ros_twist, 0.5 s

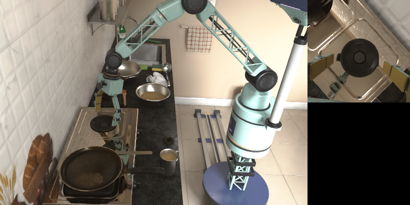R 915 229 167, 15 13 -98, 66 -75 0, 163. Base. Camera 661 1488 1083, 0 -84 -54, -100 -2 4

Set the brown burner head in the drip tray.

twist: {linear: {x: -0.186, y: -0.018, z: 0.080}, angular: {x: 0.14, y: -0.09, z: 0.52}}
gripper: {position: 0.107}
cmd_vel: {linear: {x: 0.000, y: 0.000}, angular: {z: 0.000}}
